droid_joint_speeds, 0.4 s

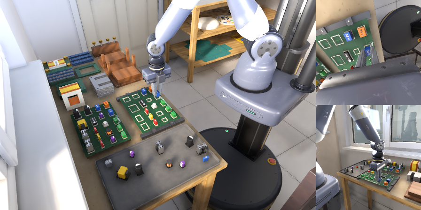R joints 44 43 105 0 32 58, 337 -264 46, 0 -1 -100, -98 20 0, 15. Torso joints 487. Base. Camera 832 337 655, -48 -58 -66, -76 65 -2

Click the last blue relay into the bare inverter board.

[-0.01, 0.08, 0.00, 0.00, -0.07, 0.03, 1.00, 0.000, 0.000, 0.000, 0.000]
